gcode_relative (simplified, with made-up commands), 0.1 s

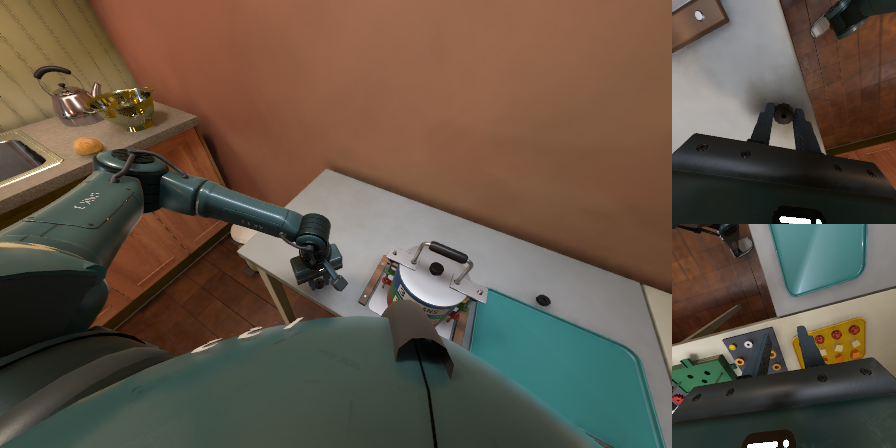R 163 -532 236, 1 0 -100, 95 -31 1, 37. L 355 137 18, 0 1 -100, -64 77 0, 26. Base. Head 16 49. Camera 105 21 563, 63 18 -75, 27 -96 0

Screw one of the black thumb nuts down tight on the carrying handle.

T2 G91 G1 X0.5 Y0.2 Z4.9 A0.0 B0.0 C0.0 S22.4
